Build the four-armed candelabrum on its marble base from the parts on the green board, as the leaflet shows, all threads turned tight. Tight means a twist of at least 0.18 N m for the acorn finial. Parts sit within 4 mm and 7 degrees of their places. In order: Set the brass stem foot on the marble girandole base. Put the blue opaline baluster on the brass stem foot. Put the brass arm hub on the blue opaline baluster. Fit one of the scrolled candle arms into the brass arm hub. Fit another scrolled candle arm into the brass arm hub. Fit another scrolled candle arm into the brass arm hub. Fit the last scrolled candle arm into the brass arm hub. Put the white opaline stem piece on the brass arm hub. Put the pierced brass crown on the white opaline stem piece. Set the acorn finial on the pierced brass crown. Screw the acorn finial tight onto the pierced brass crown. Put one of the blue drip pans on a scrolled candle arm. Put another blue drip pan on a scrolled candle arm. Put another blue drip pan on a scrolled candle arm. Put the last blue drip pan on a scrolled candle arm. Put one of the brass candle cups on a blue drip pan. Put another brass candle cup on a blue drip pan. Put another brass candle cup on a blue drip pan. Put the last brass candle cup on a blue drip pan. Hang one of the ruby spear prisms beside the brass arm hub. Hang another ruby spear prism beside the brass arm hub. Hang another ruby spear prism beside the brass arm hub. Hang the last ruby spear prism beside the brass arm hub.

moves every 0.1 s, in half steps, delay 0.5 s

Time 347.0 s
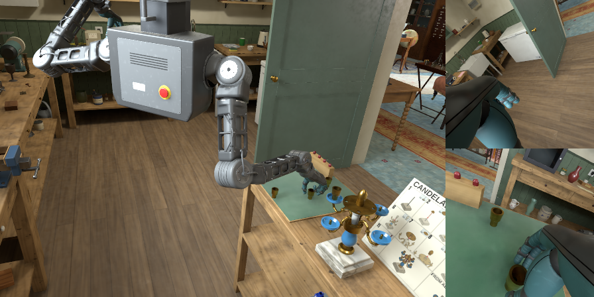C527 R611704552498598518600500509043t515518625i524576625m506576625r490540566e519643484 L375573667499600500457500410096t515512623i521394624m504394625r487393622e326590597

Rt500505500i500495500m500495500
Rt500505500i500495500m500495500
Rt500505500i500494500m500495500
R500502500t500503499i500498499m500499499
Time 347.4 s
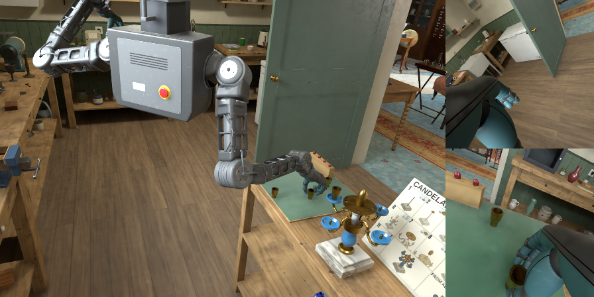C527 R611704552498598518600500509032t515523625i524570625m506570625r490540566e519643484 L375573667499600500457500410096t515512623i521394624m504394625r487393622e326590597

Rt500508498i499497499m500498499r500500499
Rt501514496i499495498m500495498r500500497
Rt501515496i498493498m500494498
Rt501515496i499492498m500493497r500500497
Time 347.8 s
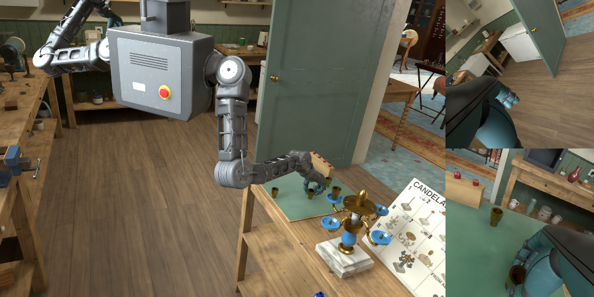C527 R612704552498598518600500509023t515527625i524565626m506565626r490540566e519643484 L375573667499600500457500410096t515512623i521394624m504394625r487393622e326590597

Rr500500497
hold
R500490500r500500497
R500466500
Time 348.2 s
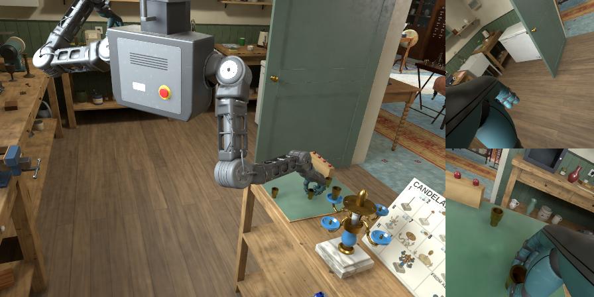C527 R611704553498598518600500509021t515529624i524565625m506565625r490540564e519643484 L375573667499600500457500410096t515512623i521394624m504394625r487393622e326590597

R515446494r500501497
R549440483
R580442469e569480479
R597448458i498492498r500501499
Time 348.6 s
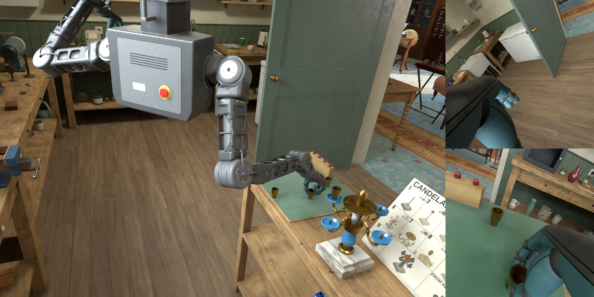C527 R611704552498598518600501509020t515529624i524564625m506564625r490540560e519643484 L375573667499600500457500410096t515512623i521394624m504394625r487393622e326590597

R598452449498498501500
R595454441
R590452435t502514496r500501499
R582450425499500503500
